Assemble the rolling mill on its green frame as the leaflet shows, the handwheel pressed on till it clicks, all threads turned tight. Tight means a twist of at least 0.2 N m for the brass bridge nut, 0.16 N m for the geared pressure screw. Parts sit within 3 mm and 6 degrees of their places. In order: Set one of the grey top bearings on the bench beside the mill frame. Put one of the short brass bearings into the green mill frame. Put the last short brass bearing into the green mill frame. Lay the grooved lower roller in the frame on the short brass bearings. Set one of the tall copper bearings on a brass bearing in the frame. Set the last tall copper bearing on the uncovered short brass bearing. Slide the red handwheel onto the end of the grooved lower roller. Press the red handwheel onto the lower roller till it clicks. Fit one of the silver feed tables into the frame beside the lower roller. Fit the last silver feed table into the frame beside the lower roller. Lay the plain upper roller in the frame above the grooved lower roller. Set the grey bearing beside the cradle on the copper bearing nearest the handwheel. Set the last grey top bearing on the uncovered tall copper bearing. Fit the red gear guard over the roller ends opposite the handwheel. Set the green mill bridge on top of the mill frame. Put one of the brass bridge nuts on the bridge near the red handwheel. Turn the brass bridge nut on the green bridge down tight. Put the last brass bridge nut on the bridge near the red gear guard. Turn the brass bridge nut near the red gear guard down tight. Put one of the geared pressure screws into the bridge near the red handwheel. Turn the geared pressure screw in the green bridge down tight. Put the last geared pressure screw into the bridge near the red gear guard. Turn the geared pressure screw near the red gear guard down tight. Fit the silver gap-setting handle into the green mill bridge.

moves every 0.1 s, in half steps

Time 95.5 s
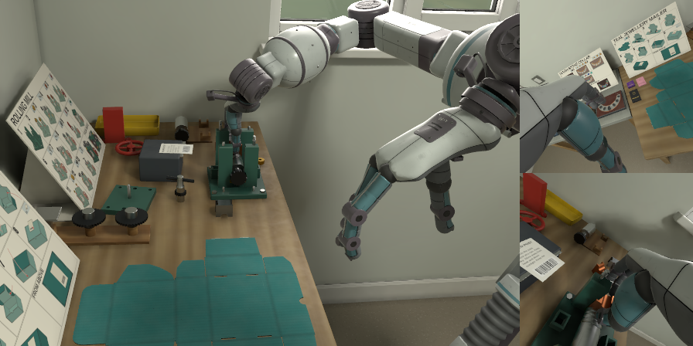C527 R486659607499600501484499599034t521531653i534585655m509586655e577582651 L546590400500600500594500534119t521513652i530370654m506370654e666510347

hold
hold
hold
R500482500
R500462500
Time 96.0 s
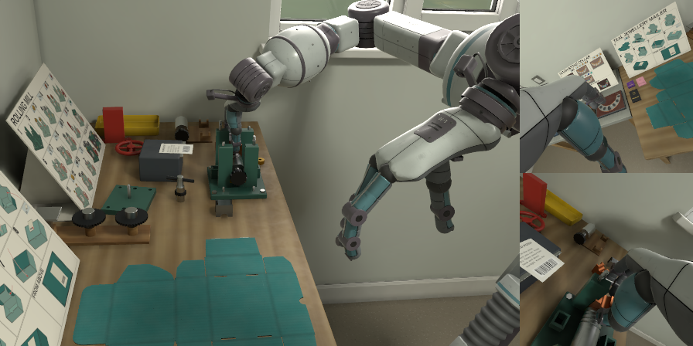C527 R486658607500600501484499599034t521531653i534585655m509586655e577581651 L546590400500600499594500534119t521513652i530370654m506370654e666510347

R500444500
R500434500499498498500
R496428511499486498500
R491432524500472500500t500498500i500502500m500501499e539436511
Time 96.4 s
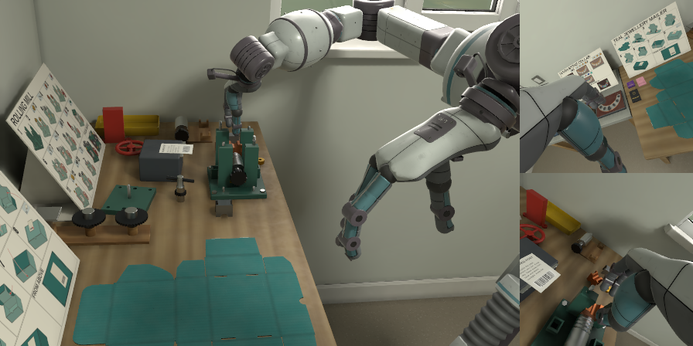C527 R485644608500600501480499598034t521531653i534585655m509586655e580575652 L546590400500600500594500534119t521513652i530370654m506370654e666510347

R486458536500456500500t500496500i500504500m500503499
R483486544500446500500m500503500
R484500543498442501500
R488506537498440501500
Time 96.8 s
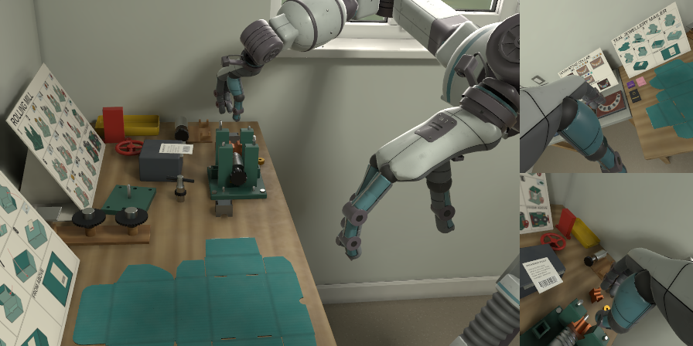C527 R482639616500600501445499584041t521527653i534589655m509589654e592557654 L546590400500600500594500534119t521513652i530370654m506370654e666511346

R488506532497440503500
R490506528497440503500
R491506526497440503500
R491506526498440501500
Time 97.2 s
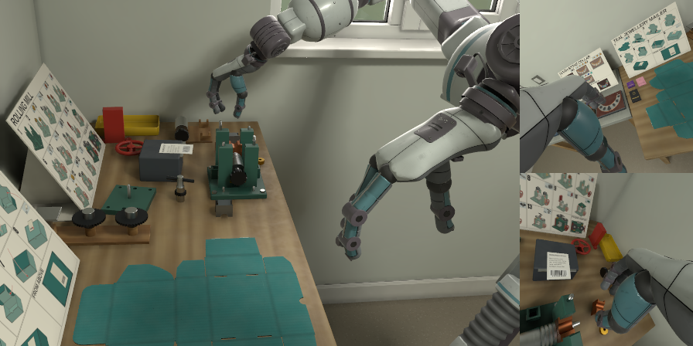C527 R480640622500600501414500551041t521527653i534589655m509589654e602545653 L546590400500600500594500534119t521513652i530370654m506370654e666511346

R491508524497440500500
R492510521496442501500
R492508521497448503500e506480495
R492508518498454501500
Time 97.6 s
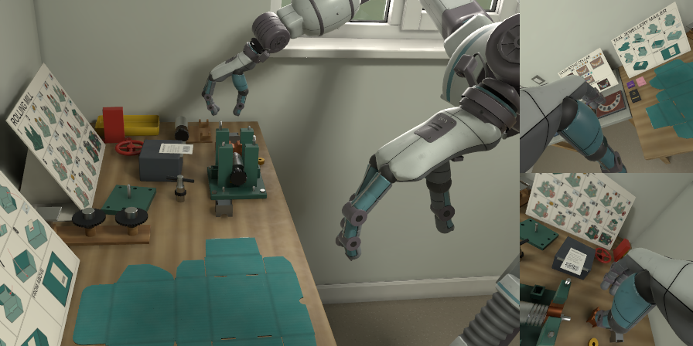C527 R478642627500600501401500510042t521527653i534589655m509589654e605540652 L546590400500600500594500534119t521513652i530370654m506370654e666510346

R493508517498456501500
R495512515498456501500
R493510517497456500500
R493514517497454500500
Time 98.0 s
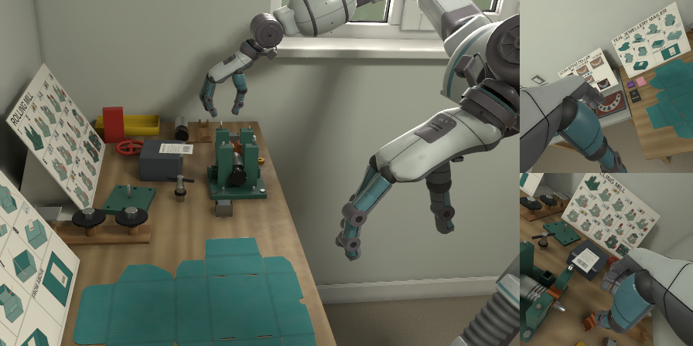C527 R477644630500600500403500477042t521527653i534589655m509589654e606548655 L546590400500600500594500534119t521513652i530370654m506370654e666510346

R493516517500450500500
R493518517500446500500
R492520515499442498500
R492526515499440498500
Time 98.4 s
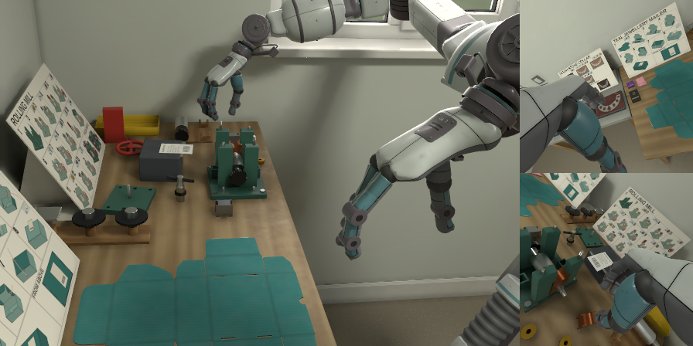C527 R475647634500600500420500441042t521527653i534589655m509589654e603563658 L546590400500600500594501534119t521513652i530370654m506370654e666510346

R492534518500440500500
R493542517502442499500
R496552514502446499500
R498552510502456499500
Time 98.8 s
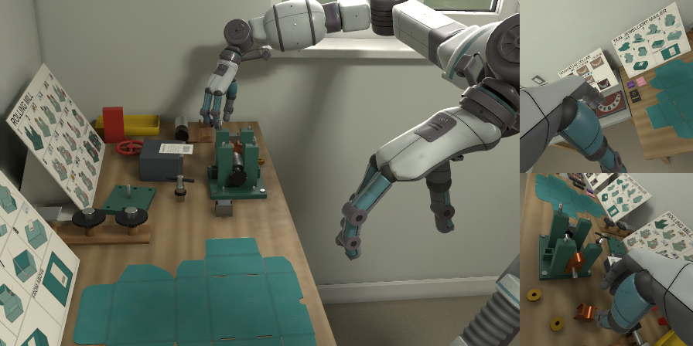C527 R474656637499600499452499412042t521527653i534589655m509589654e591574656 L546590400500600499594501534119t521513652i530370654m506370654e666510347

R500546506502472499500
R500530503503486497500
R501514502502494499500
hold
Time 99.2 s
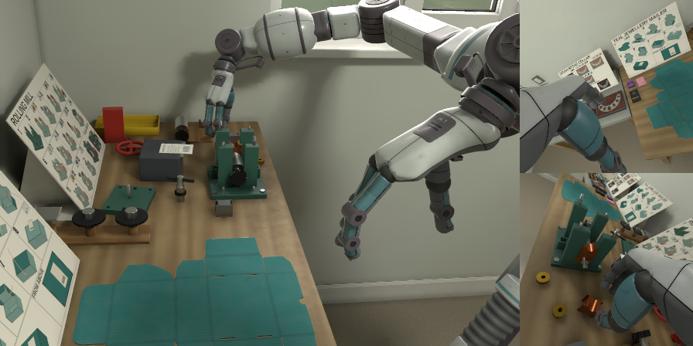C527 R473663638499600500465500406042t521527653i534589655m509589654e585578654 L546590400500600499594500534119t521513652i530370654m506370654e666510347

hold
hold
R504510499502500499500
R509522498
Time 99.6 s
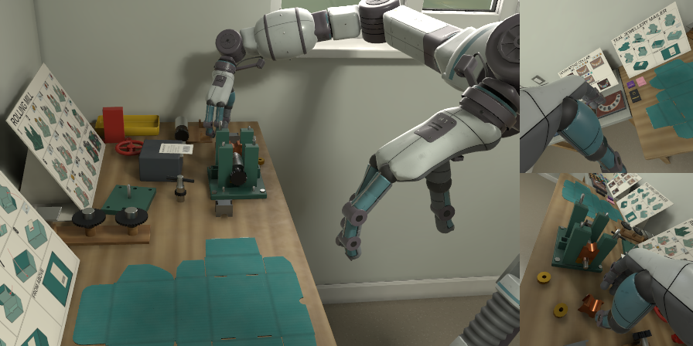C527 R474663638500600500465500406042t521527653i534589655m509589654e585578654 L546590400500600500594500534119t521513652i530370654m506370654e666510347

R510530496
R509534498500502497500
R507532499
R503528500500500500500
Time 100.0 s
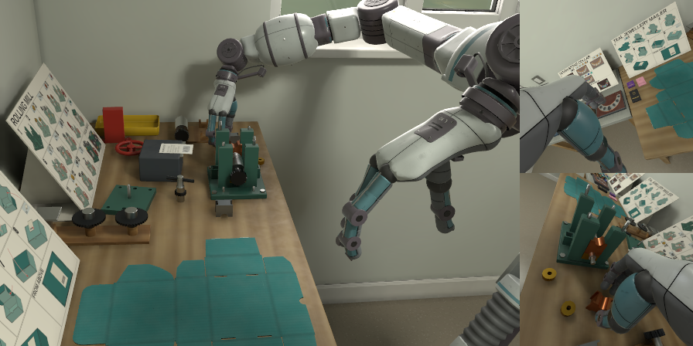C527 R476670637501600500465501406042t521527653i534589655m509589654e585579654 L546590400500600500594500534119t521513652i530370654m506370654e666510347

R500520500
R500514500
R500508500
hold
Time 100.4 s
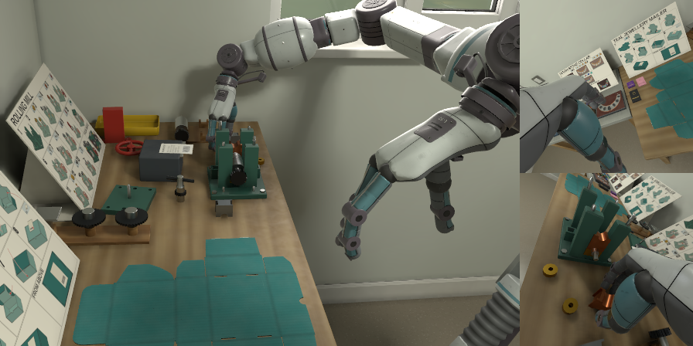C527 R476674637501600500465501406042t521527653i534589655m509589654e584580654 L546590400500600500594500534119t521513652i530370654m506370654e666510347

hold
Rt500501501i500498500m500498500
Rt500505501i500495500m500495500
Rt500505500m500495500
Rt500506500i500495500m500495500
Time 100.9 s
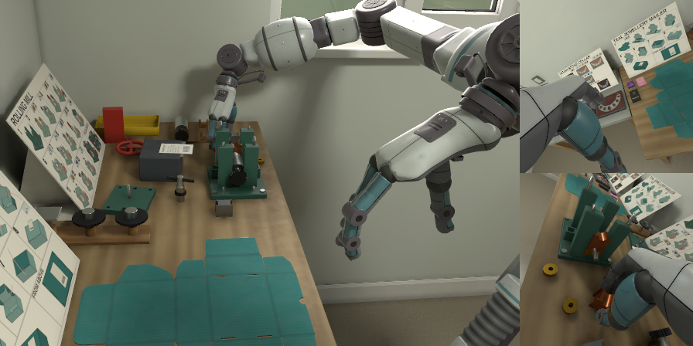C527 R476674637501600500465501406034t521531654i534585655m509585655e584580654 L546590400500600500594500534119t521513652i530370654m506370654e666510347

Rt500505500i500495500m500495500
Rt500504500i500495500m500495500
Rt500504500i500495500m500499500
Rt500501500i500499500m500499500
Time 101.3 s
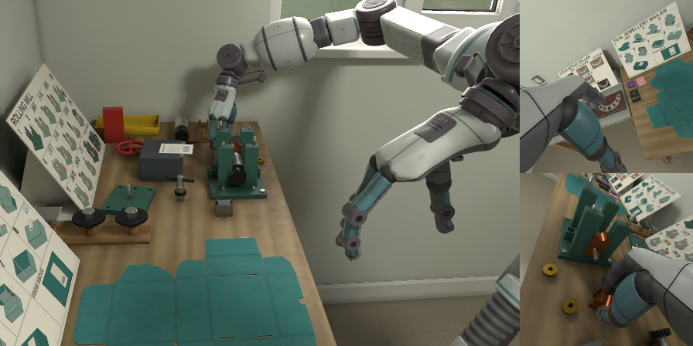C527 R476674637501600501465501406023t522536653i533580655m509580654e584580654 L546590400500600500594500534119t521513652i530370654m506370654e666510347

Rt501507498i499497499m500496498
Rt501514496i499494498m499493497
Rt502519494i499491497m499491496
hold
Ri499491497m500491497
Rt501517495
hold
R500496500
R502482499
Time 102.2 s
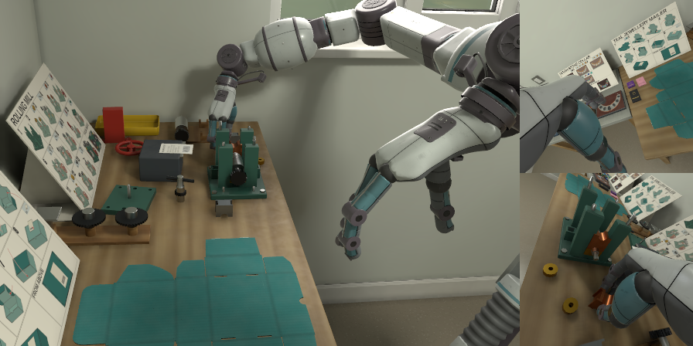C527 R476674637501600500465501406022t521537653i534579654m509579654e584580654 L546590400500600499594500534119t521513652i530370654m506370654e666510347

R502462499
R500442497500498500500
R500428494500496500500
R504414489500492500500
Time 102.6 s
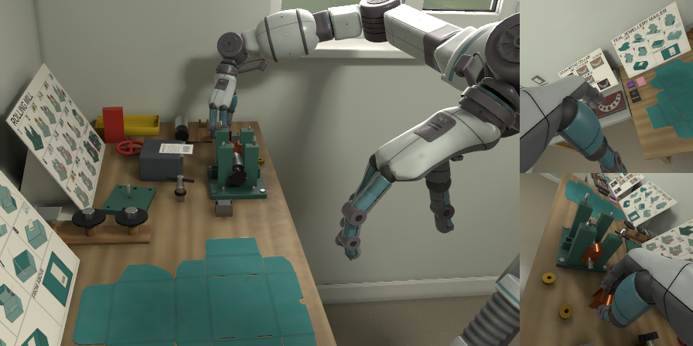C527 R476663637501600501466501406022t521537653i534579654m509579654e587577655 L546590400500600499594500534119t521513652i530370654m506370654e666510347

R504404480500490500500
R508398464500484500500
R513396446499480498500
R518402426499474498500e500504500
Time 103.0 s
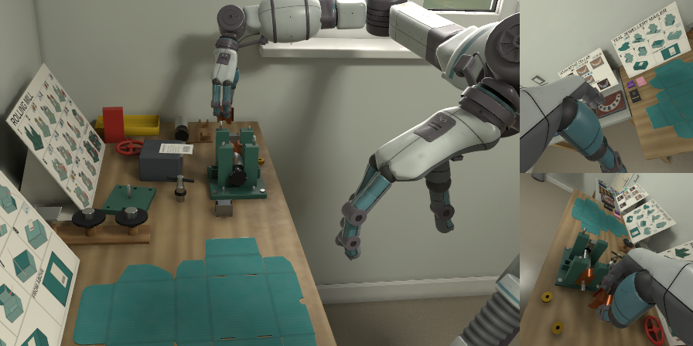C527 R478641629500600501477501403022t521537653i534579654m509579654e589574655 L546590400500600499594500534119t521513652i530370654m506370654e666510347

R521416409500470500500
R525436395499470498500
R527452388499472498500
R526470384499474498500
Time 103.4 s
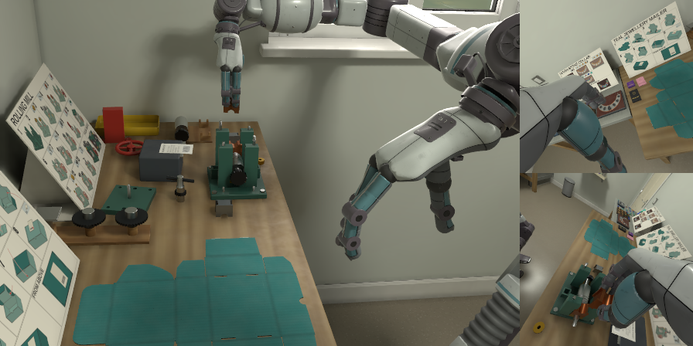C527 R483626608500600501499501400022t521537653i534579654m509579654e588575655 L546590400500600499594500535119t521513652i530370654m506370654e666510347

R527484386499478498500
R524506399497484500500
R521526418497490500500
R515540444497492500500
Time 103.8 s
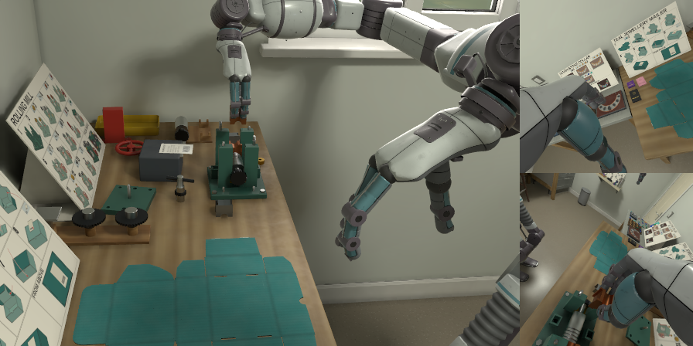C527 R488627586499600502512502401022t521537653i534579654m509579654e583577653 L546590400500600499594500534119t521513652i530370654m506370654e666510347

R508548469
R504544486499498498500
R503534495499498498500
R500516497
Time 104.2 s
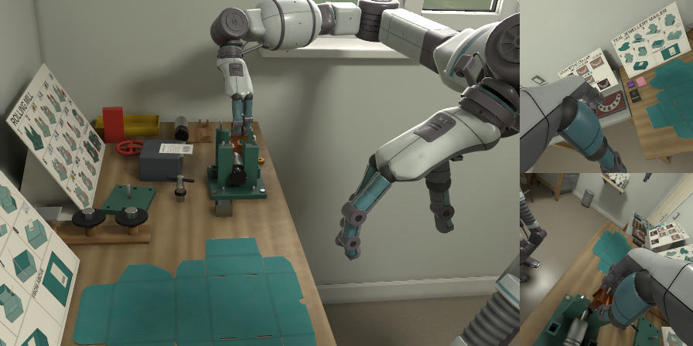C527 R489636582500600501514501401022t521537653i534579654m509579654e582578653 L546590400500600499594500534119t521513652i530370654m506370654e666510347

hold
R500498500
hold
hold
R500504503
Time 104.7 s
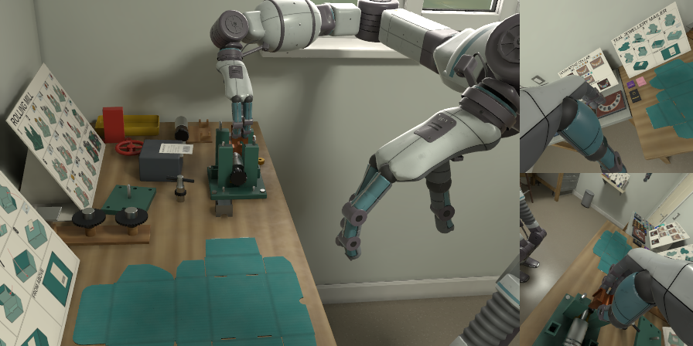C527 R489637582500600501514501401022t521537653i534579654m509579654e582578653 L546590400500600500594500534119t521513652i530370654m506370654e666510347

R500506503
R500506503
R501506502
R500506500
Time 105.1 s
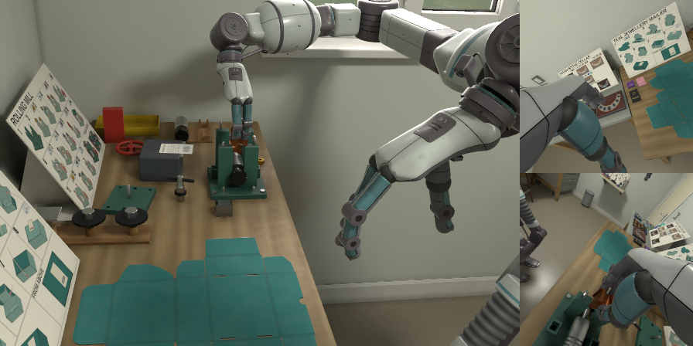C527 R489639582500600501514501401022t521537653i534579654m509579654e582578653 L546590400500600500594500534119t521513652i530370654m506370654e666510347

R500504500
R500504500
R500504500
R500504500
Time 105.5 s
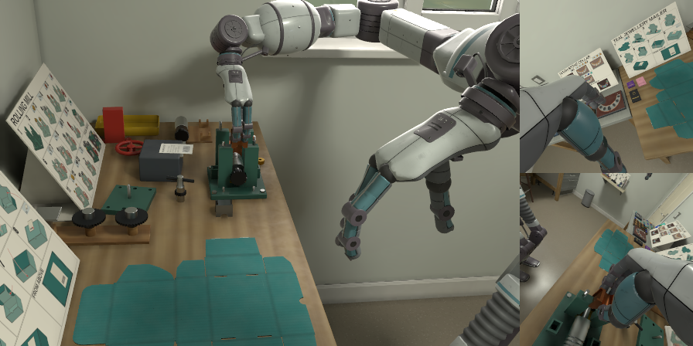C527 R489640582500600501514501401022t521537653i534579654m509579654e582579653 L546590400500600500594500534119t521513652i530370654m506370654e666510347

R500506500
hold
hold
hold
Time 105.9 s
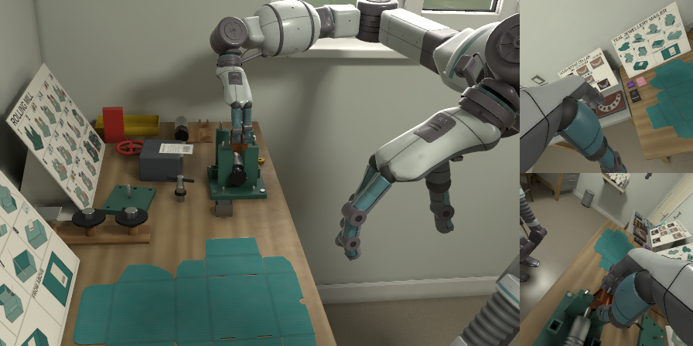C527 R489641582500600500514500401022t521537653i534579654m509579654e582579653 L546590400500600500594500534119t521513652i530370654m506370654e666510347

R500506500
R500516500
R501524502
R501528502
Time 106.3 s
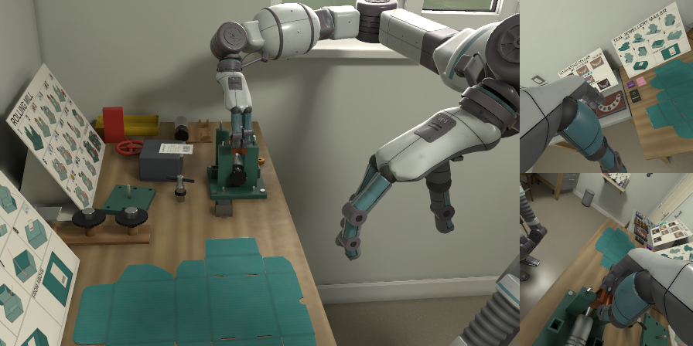C527 R489645582500600500514500401022t521537653i534579654m509579654e581579653 L546590400500600500594500534119t521513652i530370654m506370654e666510347

R500534500
R500538500
R501538502
R500536500500500503500
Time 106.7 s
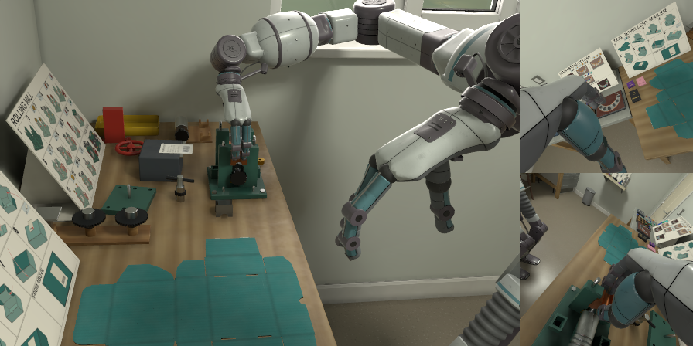C527 R489654582500600500514500401022t521537653i534579654m509579654e581580652 L546590400500600500594500534119t521513652i530370654m506370654e666510347

R500530500
R501524502
R501518502
R500514500
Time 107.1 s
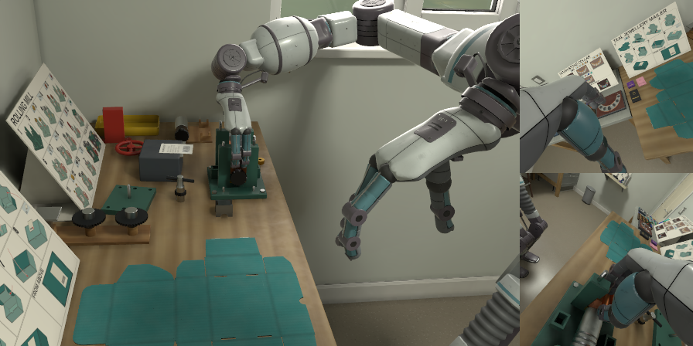C527 R489659582499600500514501401022t521537653i534579654m509579654e580581652 L546590400500600500594500534119t521513652i530370654m506370654e666510347

R500508500
hold
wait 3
R500500500t501509498i499495499m499495499
R500498500t499500500i500499500m500499500
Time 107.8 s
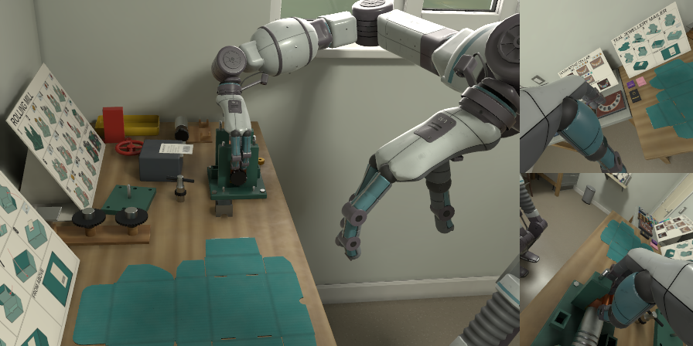C527 R489660582499600500514501401022t521537653i534579654m509580654e580581652 L546590400500600500594500534119t521513652i530370654m506370654e666510347

Rt500499500i500501500m500501500
hold
Rt500500499i500501500m500501500
R500498500t500499500i500501500
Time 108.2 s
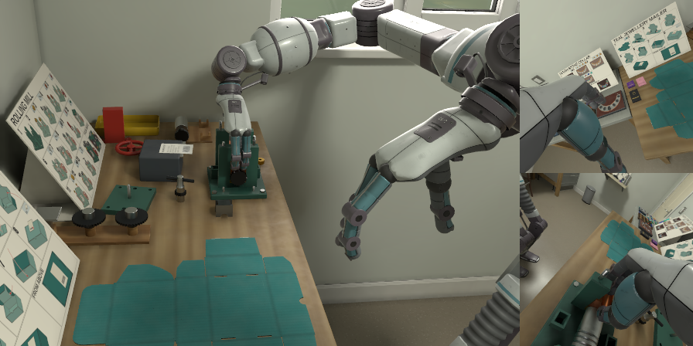C527 R489660582499600500514501401026t521535653i534581655m509582655e580581652 L546590400500600500594500534119t521513652i530370654m506370654e666510347

Rt500496500i500504500m500504500
Rm500504499
Ri500502500
R500494500i500501500m500501500
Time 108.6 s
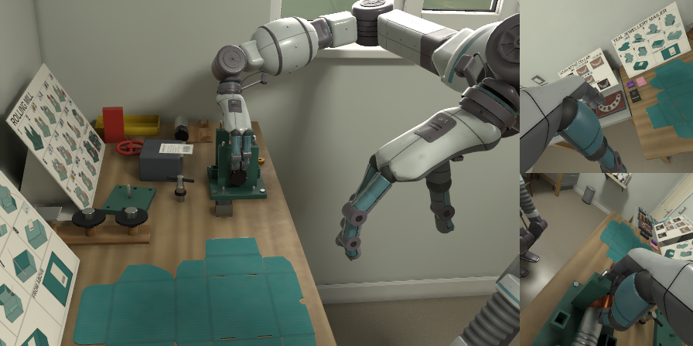C527 R489659582499600500514501401033t521531653i534585655m509585654e580581652 L546590400500600500594500534119t521513652i530370654m506370654e666510347

R500480500t501499500
R500464500
R500450500
R500440500
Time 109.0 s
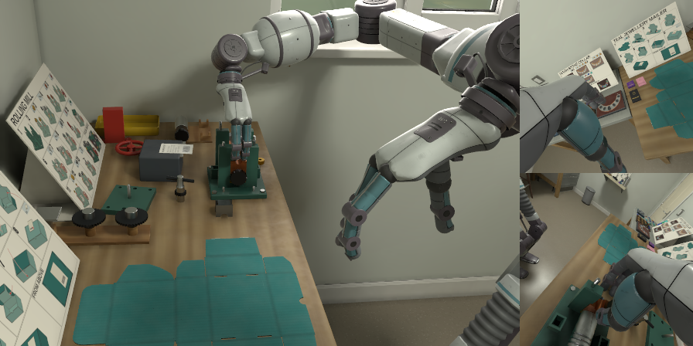C527 R489650582498600500514501401034t522531653i534585655m509586654e581579653 L546590400500600500594500534119t521513652i530370654m506370654e666510347

R500432500
R500430500
R500432500
R500440500
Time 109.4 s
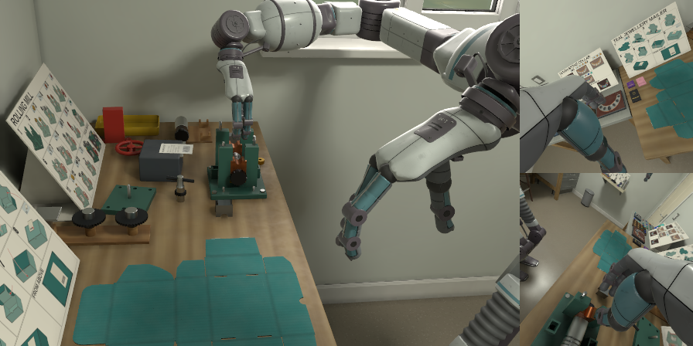C527 R489636582498600500514501401034t522531653i534585655m509586654e582578653 L546590400500600499594500534119t521513652i530370654m506370654e666510347

R500450500
R500466500
R500486500
hold
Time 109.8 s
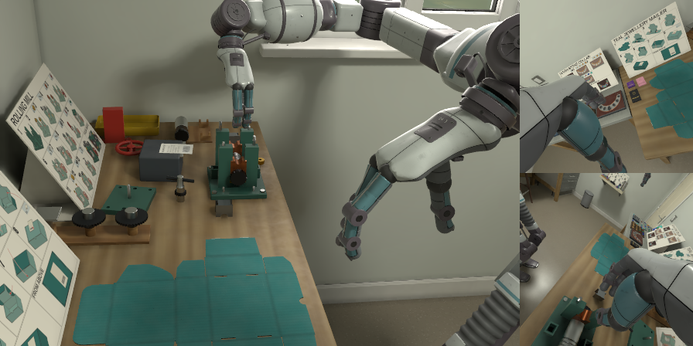C527 R489630582499600500514501401034t522531653i534585655m509586654e583577653 L546590400500600500594500534119t521513652i530370654m506370654e666510347

hold
R500500500
hold
B507499510
B520498527
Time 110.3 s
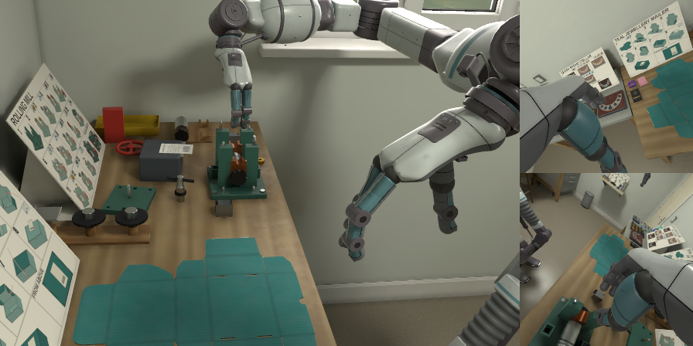C527 R487629579498600500516500401034t522531653i534585655m509585654e580577652 L548589398499600499593501536119t521513652i530370654m506370654e666510346

B534497544
B542497553
B542497553
B534498543
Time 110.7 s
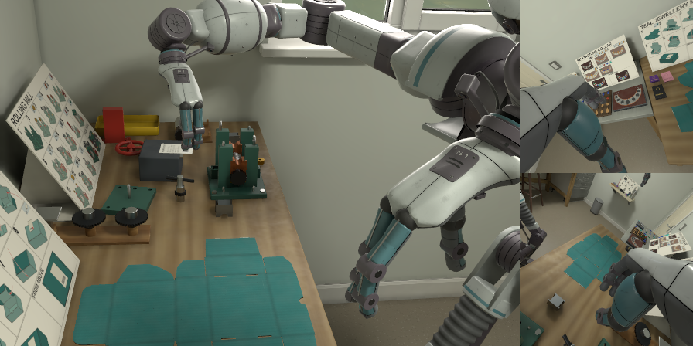C527 R457631544500600500531501405034t522531653i534585655m509585654e543577634 L545591375500600500586500550119t521514652i530370654m506370654e673510344

B519499525
hold
hold
hold
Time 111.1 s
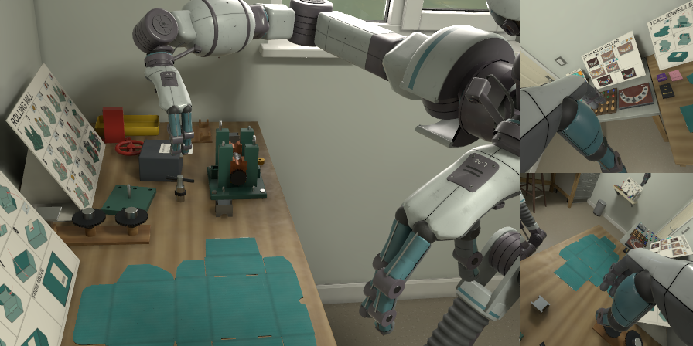C527 R456629540499600500534501406034t522531653i534585655m509585654e532577627 L548589372499600500585501552119t521514652i530370654m506370654e675510343

hold
hold
hold
hold
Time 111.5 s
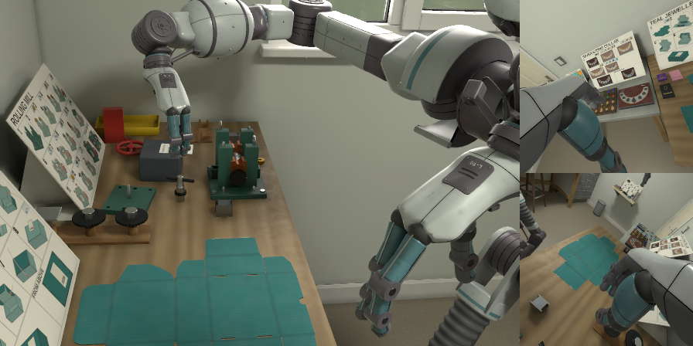C527 R454630539499600500534501406034t522531653i534585655m509585654e532577627 L547590371500600500585500552119t521514652i530370654m506370654e675510343

hold
hold
hold
R491506514500502500500t500496500i500504500m500504500
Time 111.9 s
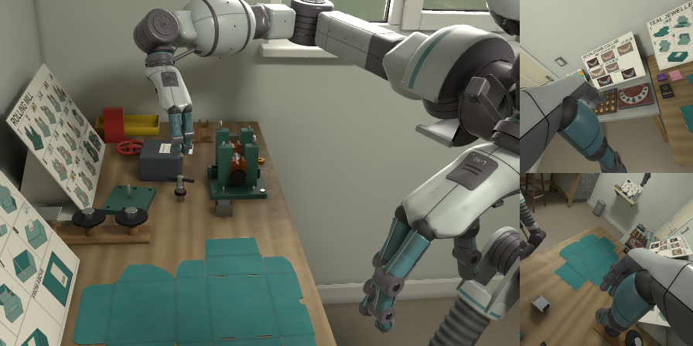C527 R455630540499600500534501406035t522531653i534585655m509586654e532577627 L547590372500600499585501552119t521514652i530370654m506370654e675510343

R483510529498506501500t500493500i500507500m500507500
R477512544500510503500t500490500i500510500m500510500
R474514558500514503500t500489500i500510500m500510500
R467518569498520504500t500489500i500511500m500510500
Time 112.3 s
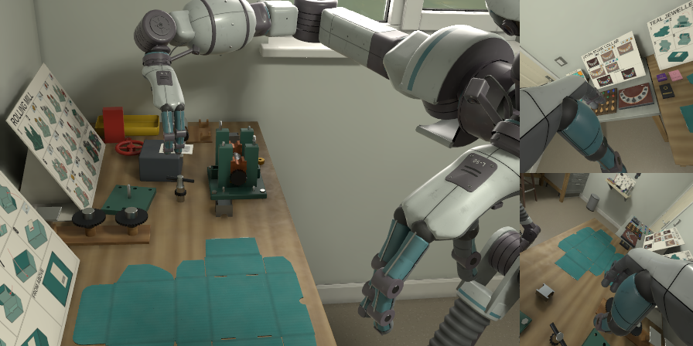C527 R449633550497600500525500403058t522519653i534597655m509598655e535575629 L547590372500600500585500552119t521514652i530370654m506370654e675510343

R461522580498526507500t500489500i500511500m500510500
R456526586499536511500t500489500i500511500m500511500
R454526593499546514500t500489500i500510500m500511500
R457524591500552516500t500489500i500510500m500511500
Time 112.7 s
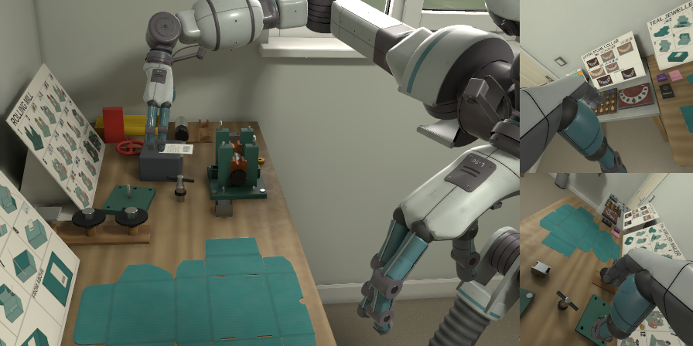C527 R439638570490599501495500400086t521505653i534612655m509612655e544568633 L547590372500600500585500552119t521514652i530370654m506370654e675510343

R461522582502556514500t500489500i500510500m500511500
R464522574503556516500t500489500i500509500m500511500e546470516
R464520569505556517500i500507500
R466520564506556516500t500496500
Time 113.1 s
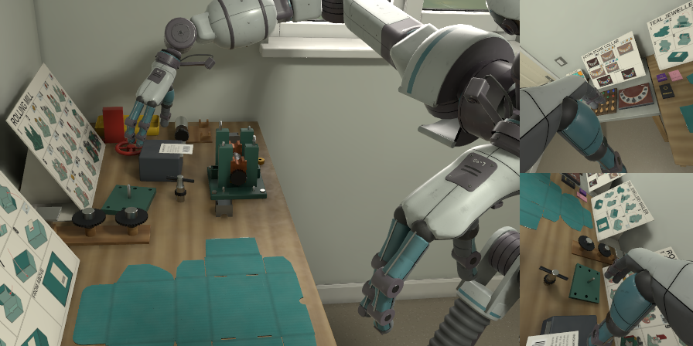C527 R431643586482598509454500411111t521492653i534623655m509624655e553561636 L547590372500600500585500552119t521514652i530370654m506370654e675510343

R468520563508554515500
R466518562509552513500
R468518557509550513500e497458487
R468520557511546512500e487466485
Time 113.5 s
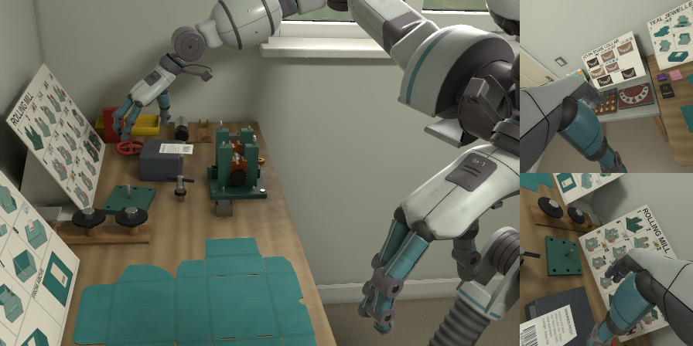C527 R424647601480595523424500435112t521491653i534624655m509624655e554552634 L547590372500600499585500552119t521514652i530370654m506370654e675510343

R466520559511542509500e474468480
R462520563511542509500e469478480
R456530574511542509500e461504483
R451536580509540508500e461526489
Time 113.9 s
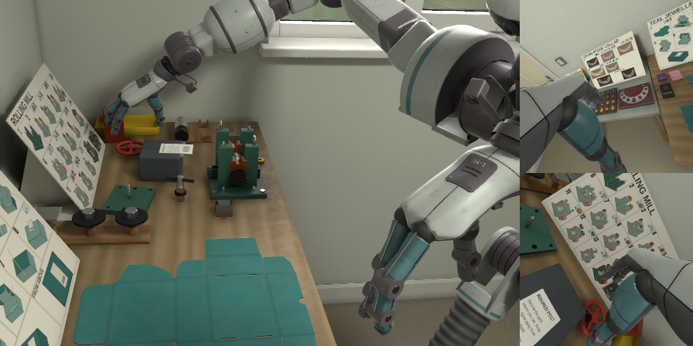C527 R416653617485592535408499462112t521491653i534624655m509624655e548549631 L547590372500600499585500552119t521514652i530370654m506370654e675510343

R454538578510534505500
R462540568508524503500
R470540553505516503500
R479538537505512503500
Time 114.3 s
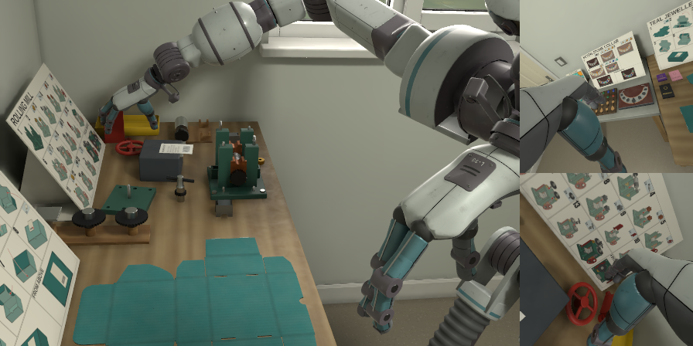C527 R408661631490591541402499478112t521491653i534624655m509624655e541559629 L547590372500600499585500552119t521514652i530370654m506370654e675510343

R489536518504508502500
R494530505504504502500
R498518501
hold
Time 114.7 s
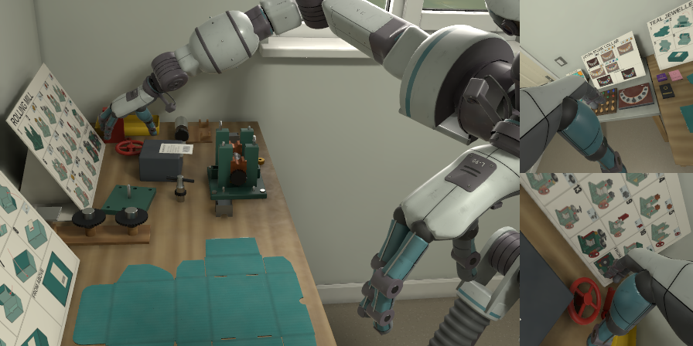C527 R407666633490590543402499481112t521491653i534624655m509624655e538563629 L547590372500600499585500552119t521514652i530370654m506370654e675510343

hold
hold
hold
R499500498
R497500497
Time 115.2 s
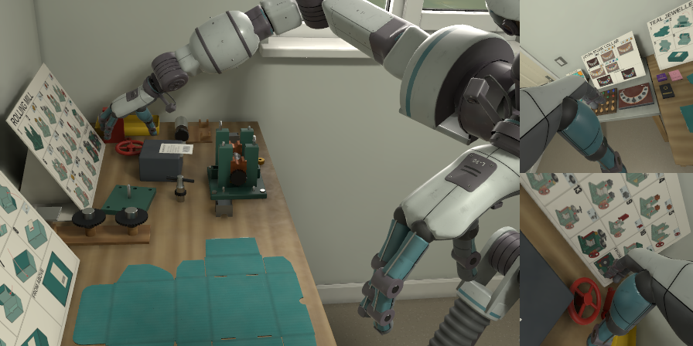C527 R407666633490590543402498481112t521491653i534624655m509624655e538563629 L547590372500600499585500552119t521514652i530370654m506370654e675510343

hold
hold
R502502499
R503510495
R505520490
